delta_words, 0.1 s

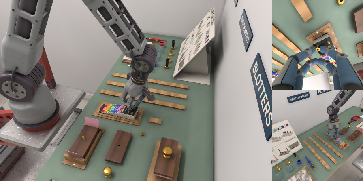R -17 588 617, -18 96 21, -73 1 -68, 9, tips 19 -12 147, 18 13 147, -18 7 144, -18 -5 144. Base. Camera 1498, 0 65 76, 100 0 0

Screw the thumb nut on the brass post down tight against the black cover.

R up 1 ccw 2 close 9t500501500i500499500m500499500r500501500 B500500500
